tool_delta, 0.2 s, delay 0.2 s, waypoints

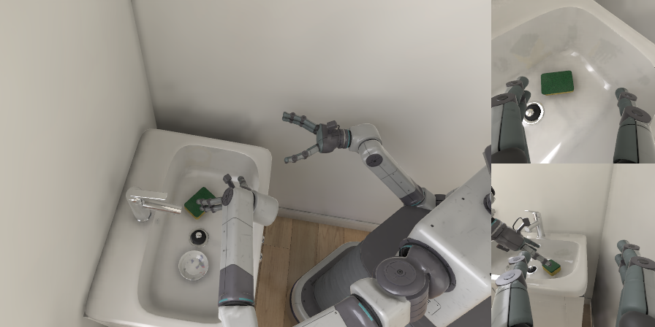R 216 947 603, -100 7 1, 1 -5 100, 126, tips 0 -75 146, 12 74 147, -12 74 147. L 26 1064 469, -39 76 51, 79 0 61, 126, tips 0 75 146, 12 -74 146, -12 -74 146. Camera 1913, 8 88 47, 100 -9 0

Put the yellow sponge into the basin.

R500500500500500500500 L512544419493500509500i500501500m500500500
